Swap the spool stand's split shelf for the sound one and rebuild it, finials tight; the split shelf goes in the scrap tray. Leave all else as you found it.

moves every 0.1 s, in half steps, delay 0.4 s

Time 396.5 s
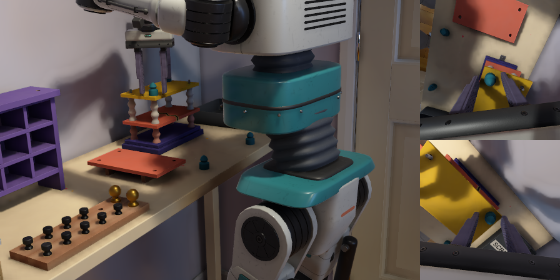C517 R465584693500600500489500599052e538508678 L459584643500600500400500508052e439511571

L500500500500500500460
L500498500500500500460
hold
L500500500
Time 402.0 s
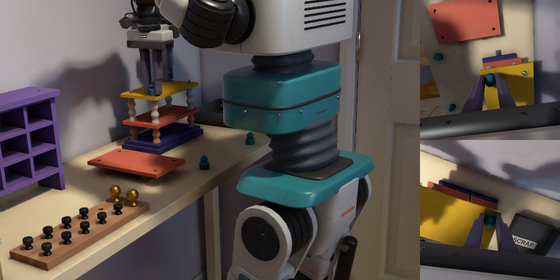C517 R465585693500600500536500593026e539517680 L459584643500600500415500553025e451490574

R500500500500508500500 L500500500500508500500
R500498500500546500500 L500500500500546500500
R500498500500586500500 L500500500500586500500e485514494
R500500500500604500500 L498500500500604500500
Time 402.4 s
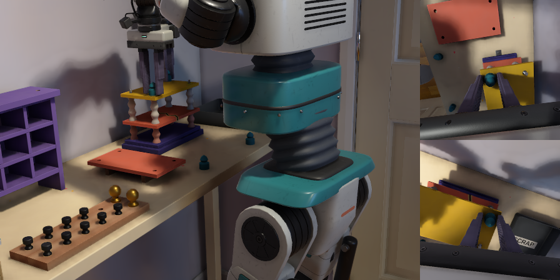C517 R465585693500600500536500593034e539517680 L459584643500600500415500553034e451490574

R500500500500608500500e500490498 L498500500500608500500e484518496
R500500500500608500500 L500502500500608500500
R498500500500608500500 L500500500500608500500
R498500500500608500500 L500500500500608500500e488518496
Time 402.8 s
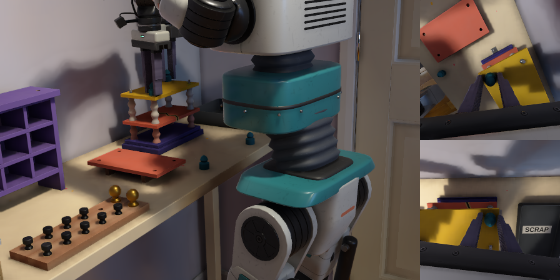C517 R465584693500600500565500576034e539517680 L459584643500600500438500579034e449492573

R500500500500608500500 L500500500500606500500
R502500500500608500500 L500500500500606500500e492516499
R502500502500608500500 L500502500500608500500
R500500502500606500500 L500500500500608500500
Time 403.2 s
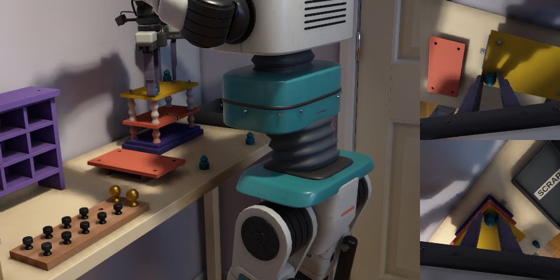C517 R465585693500600500600500492034e539515679 L459585643500600500527500596034e445497572

R500500500502606500500 L500500500500608502500e494514499
R500500498502608500500 L500500500500608502500
R500500500500608500500 L500500500500608500500e496512501
R500500500500608500500 L498500500500606500500
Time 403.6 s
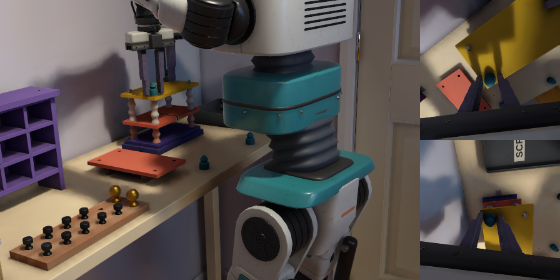C517 R465585693500600500562500421034e539515679 L459585643500600501589499546034e443500571

R498500500500608500500e501486496 L500500500500606500500
R500500500500608502500 L502500500500608500500
R500500500500608500500 L500500500500608500500e498510502
R500500500500608500500 L500500500500608500500
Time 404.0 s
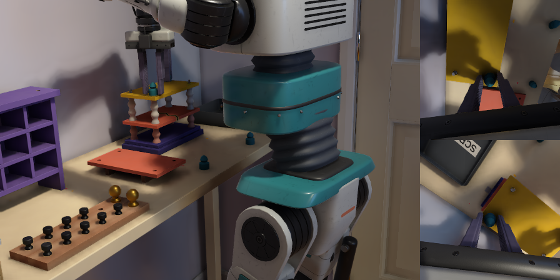C517 R465585693501600500484500401034e538514679 L459585643500600500594500465034e441504571

R500500500500608500500 L500502500500608500500
R500500500500606500500 L500500500500608500500e498508500
R500500500500606500500 L500500500502608500500
R500500500500608500500 L500500500502608500500
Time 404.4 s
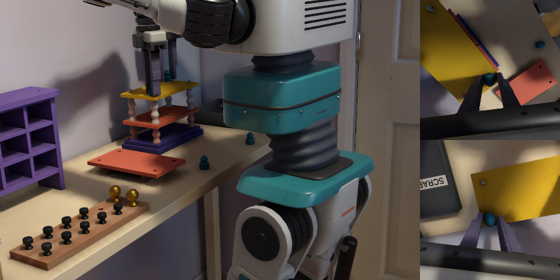C517 R465585693500600500416500445034e538512679 L459584643500600500538500408034e440507571

R500500500500608498500 L500500500500606500500e500508502
R500500500500608498500 L498500502500606500500
R500500500500608500500 L500500502500608500500
R500500500500608500500 L500500500500608500500e498506498
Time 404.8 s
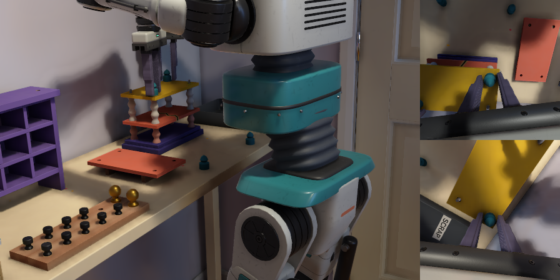C517 R465585693500600500403500524034e538510679 L459585643500600500457500410034e440510571

R500500500500600500500 L500500500500600500500
R500500500500562500500 L500500500500562500500
L500500500500522500500
R500500500500502500500
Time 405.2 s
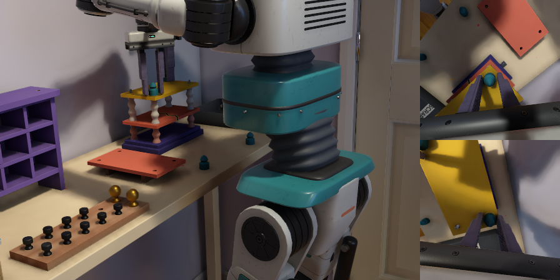C517 R465585693500600500453500588034e538509678 L459585643500600500405500470034e439512571

R500500500500500500466 L500500500502498500466
hold
L500500500500500500500
hold
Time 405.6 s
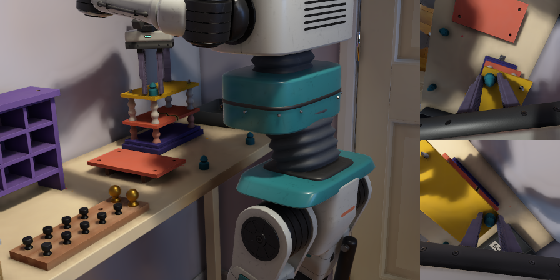C517 R465585693500600500489500599034e538509678 L459585643500600500400500508034e439513571

hold
hold
R500500500500492500500 L500500500500492500500
R500500500500454500500 L500500500500454500500e502494502
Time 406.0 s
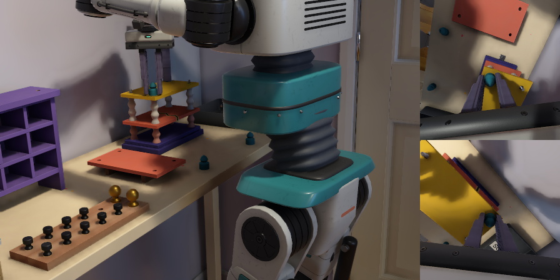C517 R465585693500600500489500599025e538509678 L459585643500600500400500508026e439513571

R500500500500412500500 L500500500500412500500
R500500500500396500500 L500500500500396500500e504488503
R500500500500394500500 L500500500500394500500
R500500502500392500500 L500500500500392500500
R500500502500392500500 L500500500500392500500e502488498
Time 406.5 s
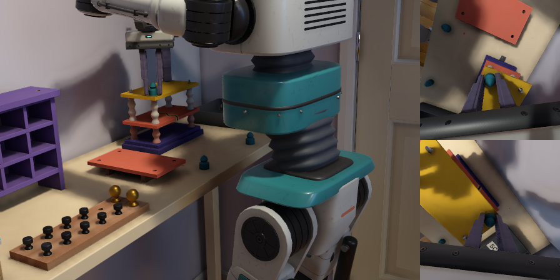C517 R465585693500600500474500596025e538509678 L459585643500600500400500493026e439513571

R500500502500392500500 L500500500500392500500
R500500502500392500500 L500500500500392500500e502488498
R500500502500392500500 L500500500500392500500
R500500502500392500500 L500500500500392500500e502488498
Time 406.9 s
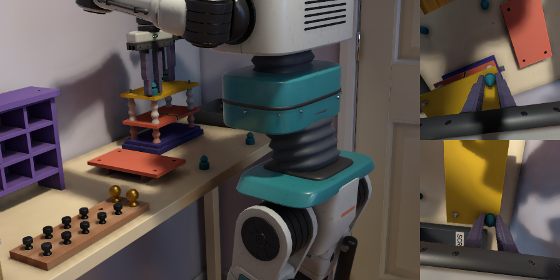C517 R465585693500600500412500547025e538511678 L459585643500600500437500422026e439511571

R500500502500392500500 L500500500500392500500
R500500502500392500500 L500500500500392500500e504486499
R500500502500394500500 L500500500500392500500
R500500502500394500500 L500500500500392500500e504484499
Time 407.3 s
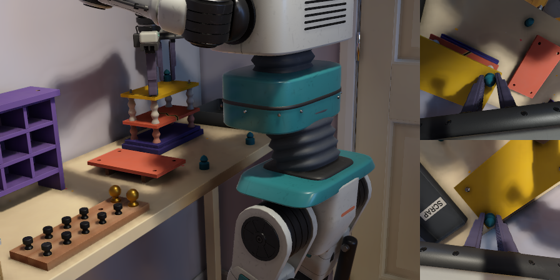C517 R465585693500600500406500467025e538512679 L459584643500600500515500401026e440508571

R498500502500392500500 L500500500500394500500
R498500500500392500500 L500500500500394500500e505484497
R498500500500392500500 L500500500500392500500
R498500500500392500500 L500500500500392500500e506484499
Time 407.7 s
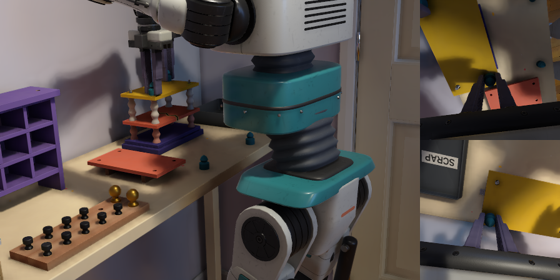C517 R465584693500600500461500408025e539513679 L459584643500600500583500444026e441506571

R498500500500392500500 L500500500500392500500
R498500500500392500500 L500500500500392500500e510480501
R500500500500392500500 L500500500500392500500
R500500500500392500500 L500500500500392500500
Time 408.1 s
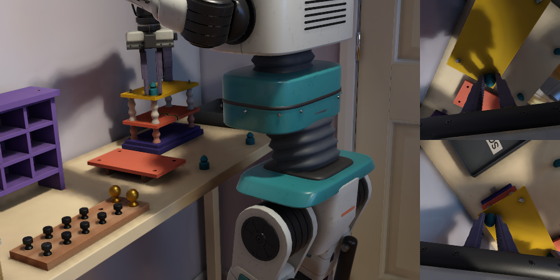C517 R465584693500600500541500409025e539514679 L459584643500600500597500523026e442502572

R500500500500392500500e498496498 L500500500500392500500e512478502
R500500500500392500500 L500500500500392500500
R500500500500392500500 L500500500500392500500
R500500500500392500500 L500500500500394500500e518478504
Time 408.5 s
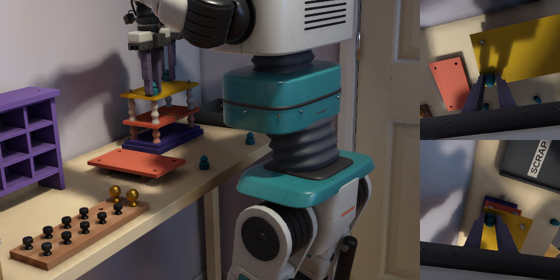C517 R465584693500600500595500469025e539516680 L459584643500600500549500587026e444498572

R500500500500392500500 L500500500500394500500
R500500500500400500500 L500500500500400500500
R500500500500438500500 L500500500500438500500
L500500500500478500500
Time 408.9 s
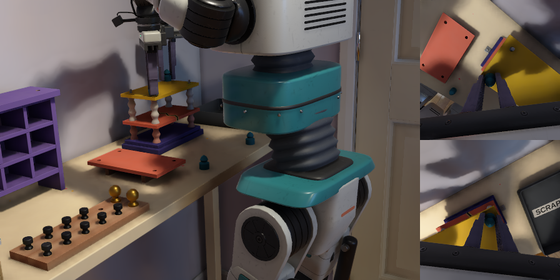C517 R465584693500600500587500549025e539516680 L459584643500600500468500595026e447494573

hold
R500500500500500500500
R500500500500500500510 L500500500500500500510
R500500500500500500509 L500500500500500500508
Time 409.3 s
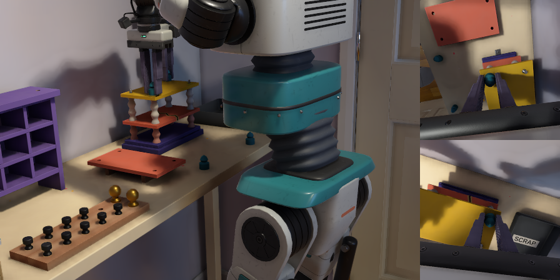C517 R465584693500600500537500593025e539516680 L459584643500600500416500554026e450491573

hold
hold
hold
hold
R500500500500508500500 L500500500500508500500
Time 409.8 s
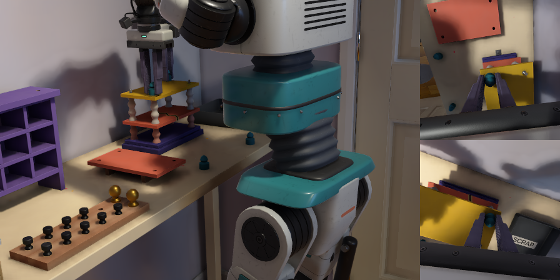C517 R465584693500600500536500593025e539516680 L459584643500600500415500553029e450491573

R500500500500546500500 L500500500500546500500e496504499
R500500500500586500500 L500500500500588500500
R500500500500604500500 L500500500500604500500
R500500500500608500500 L500500500500606500500e486518498
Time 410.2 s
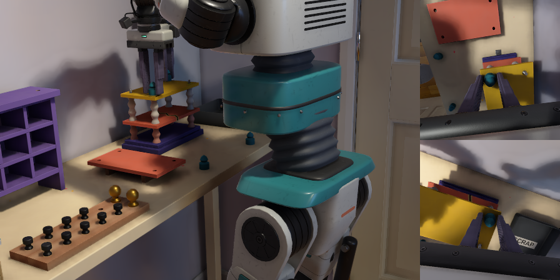C517 R465584693500600500536500593034e539516680 L459584643500600500415500553034e450491573

R500500500500608500500 L498500500500608500500
R500500500500608500500 L500500500500608500500
R500500500500608500500 L500500500500608500500e490518499
R500500500500608500500 L500500500500608502500
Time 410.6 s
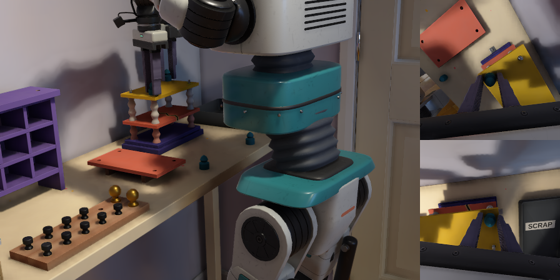C517 R465584693500600500580500560034e539516680 L459584643500600500456500590034e447494573

R500498500500608500500 L500500500500608502500e492516499
R500498500500606500500 L500502500500608500500
R500500500500606500500e500490498 L500500500500606500500e492516499
R500502500500608500500 L500500500500606500500
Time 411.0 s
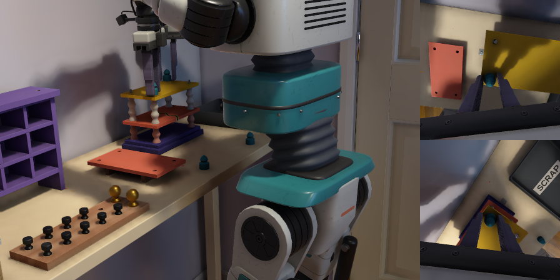C517 R465584693500600500598500482034e539515679 L459584643500600500536500593034e444498572

R500500500500608500500 L500500500500608500500e496510499
R500500500500608500500 L500502500500608500500
R500500500502608500500 L500500500500608500500
R500500500502608500500 L500500500500608500500e496514501
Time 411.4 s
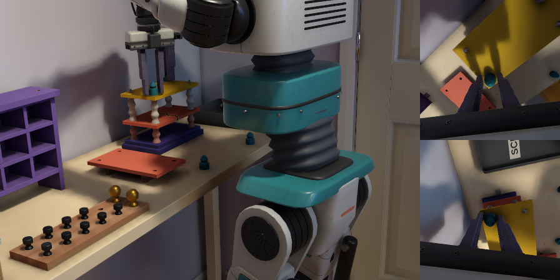C517 R465584693500600500554500416034e539514679 L459584643500600500593500536034e442502571

R500500500500608500500 L500500500500608500500
R500500500500608500500 L500500500500608502500
R500500500500608500500 L500500500500608500500e498508500
R500500500500606500500 L500500500500608500500
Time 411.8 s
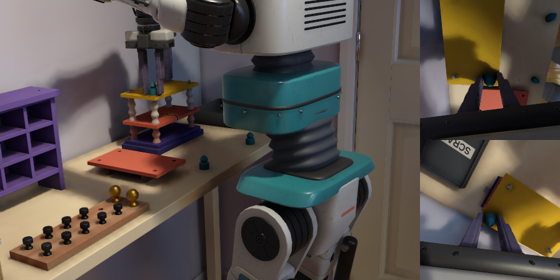C517 R465584693500600500474500404034e538513679 L459584643500600500590500456034e441505571

R500500500500606500500 L500500500502606500500
R500500500500608500500e500488498 L500500500500606500500e498508498
R500500500500608500500 L500500500500608500500
R500500500500608500500 L500500500500608500500
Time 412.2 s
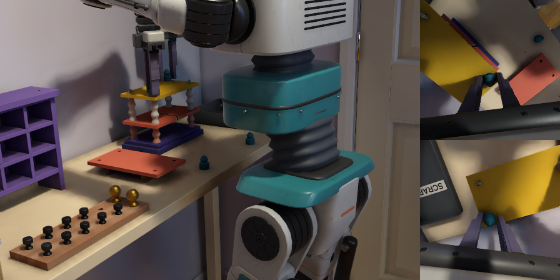C517 R465584693500600500411500454034e538512679 L459584643500600500528500404034e440508571

R500500500500608500500 L500500500500608500500e498508500
R500500500500608500500 L500500500500608500500
R500500500500608500500 L500500500500608500500e498506498
R500500500500600500500 L500502500500600500500
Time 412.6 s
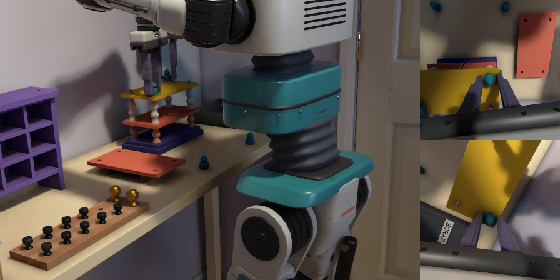C517 R465584693500600500406500534034e538510678 L459584643500600500448500414034e440510571

R500498498500560498500 L500500500500562500500
R500500498500520498500 L500500500
hold
R500500502500500500466 L500500500500500500466
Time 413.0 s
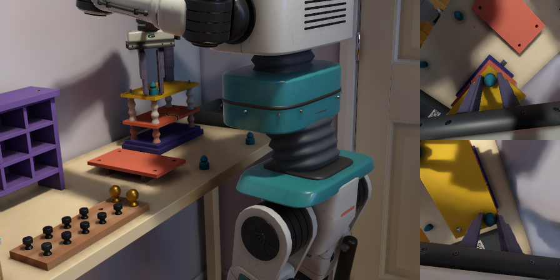C517 R465584693500600500462500593034e538509678 L459584643500600500402500480034e439512571

hold
hold
hold
hold
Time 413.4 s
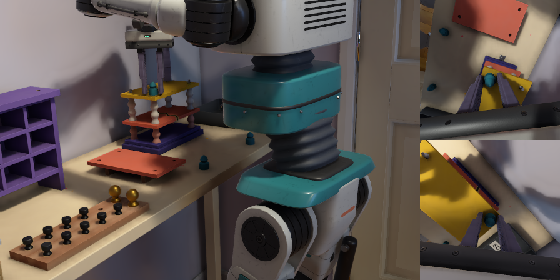C517 R465584693501600500489500599034e538509678 L459584643500600500400500508034e439513571

hold
R500500500500492500500 L500500500500492500500
R500500500500454500500 L500500500500454500500e500492498
R500500500500414500500 L500500500500412500500
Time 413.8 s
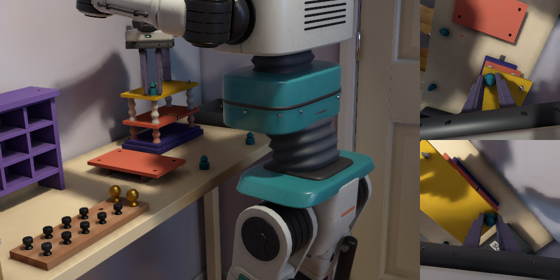C517 R465584693501600500489500599026e538509677 L459584643500600500400500508026e439513571

R500500500500396500500 L500500500500396500500e502490500
R500500502500392500500 L500500500500392500500
R500500502500392500500 L500500500500392500500
R500500502500392500500 L500500500500392500500e502486498
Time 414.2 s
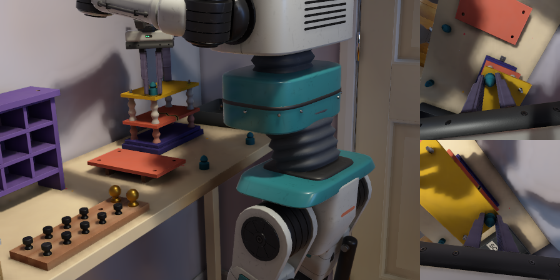C517 R465584693501600500473500596026e538509678 L459584643500600500400500493026e439512571

R500500502500392500500 L500500500500392500500
R500500502500392500500 L498500500500392500500
R500500502500394500500 L498500500500394500500e502488498
R500500502500394500500 L498500500500392500500
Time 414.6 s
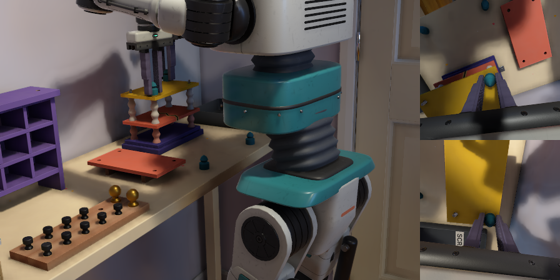C517 R465584693500600500412500547026e538510678 L459584643500600500437500422026e440511571

R500500502500392500500 L498500500500392500500
R500500502500392500500e498500500 L498500500500392502500e504484501
R498500502500392500500 L498500500500392500500
R498500502500392500500 L498500500500392500500e506482501
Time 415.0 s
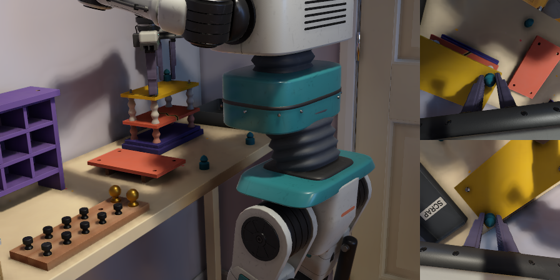C517 R465584693500600500406500467026e539512679 L459584643501600500514500401026e440508571

R498500502500392500500 L500500500500392500500
R498500502500392500500 L500500500500392500500
R498500500500392500500 L500500500498392500500e508484501
R498500500500392500500 L500500500498392500500
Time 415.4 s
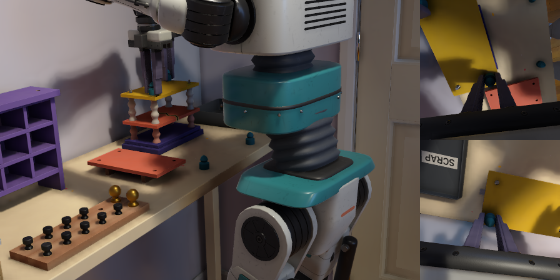C517 R465584693500600500461500408026e539513679 L459584643501600500583500444026e441506571

R498500500500392500500 L500500500500392500500e510482503
R498500500500392500500 L500500500500392500500
R498500500500392500500 L500500500500394500500e510482501
R498500500500392500500 L500500500500394500500
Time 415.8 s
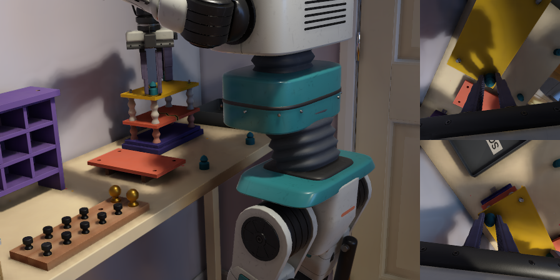C517 R465584693500600500541500409026e539514679 L459584643500600500597500523026e442502571

R498500500500392500500 L500500500500392500500e512480504
R500500500500392500500 L500500500500392500500
R500500500500392500500 L500500500500392500500e514480504
R500500500500392500500 L500500500500392500500
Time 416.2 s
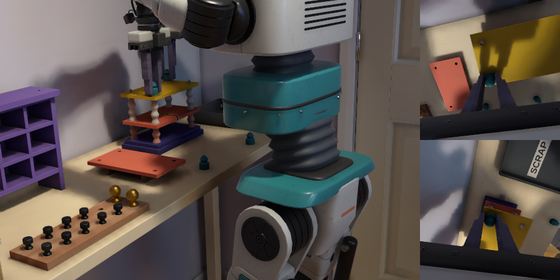C517 R465584693500600500595500469026e539515679 L459584643500600500549500587026e444499572

R500500500500392500500 L500500500500392500500e518478504
R500500500500400500500 L500500500500400500500
R500500500500438500500 L500500500500438500500
hold
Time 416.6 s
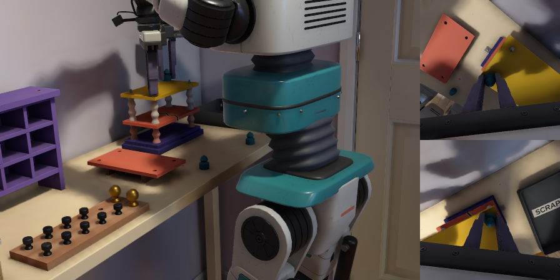C517 R465584693500600500587500549026e539516680 L459584643500600500469500595026e447494573

hold
hold
R500502500500500500510 L500500500500500500510
R500502500500500500508 L500500500500500500508
